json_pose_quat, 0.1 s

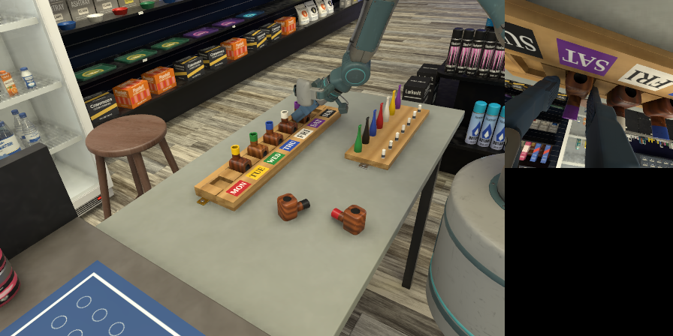R 709 -70 48, 67 23 -71, -30 95 2, 48. Base. Camera -75 642 559, 69 -47 -55, -60 -80 -8
{"arm": {"position": [0.709, -0.070, 0.048], "rotation": [0.375, -0.136, 0.915, 0.068], "gripper": 0.048}, "base": [0.000, 0.000, 0.000]}

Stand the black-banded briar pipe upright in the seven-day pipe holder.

{"arm": {"position": [0.698, -0.071, 0.067], "rotation": [0.373, -0.123, 0.917, 0.065], "gripper": 0.055}}
